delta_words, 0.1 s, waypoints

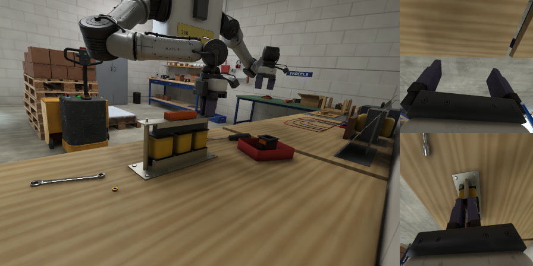R 35 107 629, 0 100 0, 71 0 -70, 9. L 362 24 1137, 0 100 0, -81 0 -58, 94. Base. Camera 252, 3 27 96, 100 -10 0

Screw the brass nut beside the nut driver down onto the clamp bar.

R down 2 cw 12 close 9 L right 0 B500500500
